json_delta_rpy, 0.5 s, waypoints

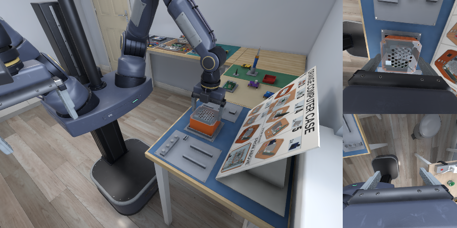R 362 -300 273, 0 0 -100, 0 -100 0, 110. L 499 169 76, 0 0 -100, 100 7 0, 104. Base. Camera 716 -312 484, -50 60 -62, 78 62 -4

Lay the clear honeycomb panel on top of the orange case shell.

{"right": {"position": {"x": -0.1, "y": -0.1, "z": 0.0}}, "left": {"position": {"x": 0.0, "y": 0.2, "z": 0.4}, "rotation": {"roll": 0.0, "pitch": -0.1, "yaw": 0.0}, "grip": 1.00}}
